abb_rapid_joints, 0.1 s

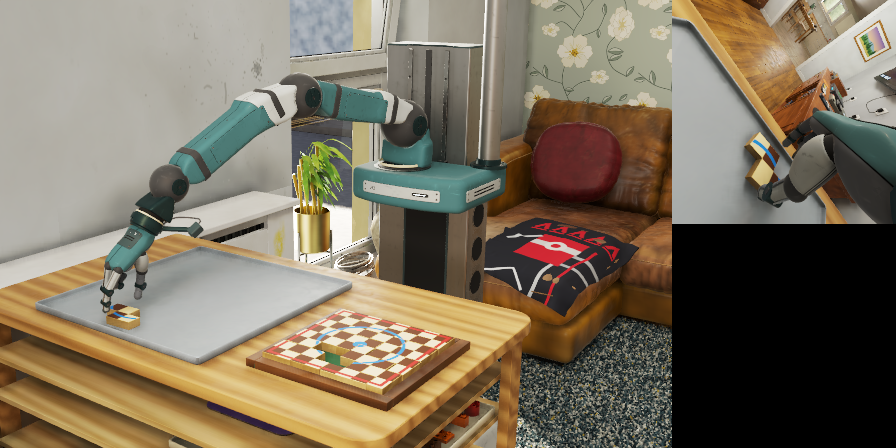R joints 12 68 52 22 -20, 816 -160 48, 1 -21 -98, 100 7 0, 44, tips 16 6 124, 15 86 125, 7 44 74. Torso joints 561. Base. Camera 1786 1024 610, -79 -56 -27, -58 82 0
MoveAbsJ [12.2,67.9,51.6,21.8,-20.1], vmax, fine, tool0;
g_MoveTo 43.9;
Set_thumb [15.5,6.3,124.4];
Set_index [15.1,86.5,125.3];
Set_middle [6.6,43.9,73.9];
Set_torso [561.0];
Set_base [0.0,0.0,0.0];

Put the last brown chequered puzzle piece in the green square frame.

MoveAbsJ [12.1,67.7,52.1,21.3,-20.1], vmax, fine, tool0;
g_MoveTo 44.1;
Set_thumb [15.5,6.4,124.4];
Set_index [15.1,86.7,125.3];
Set_middle [6.6,43.9,74.1];
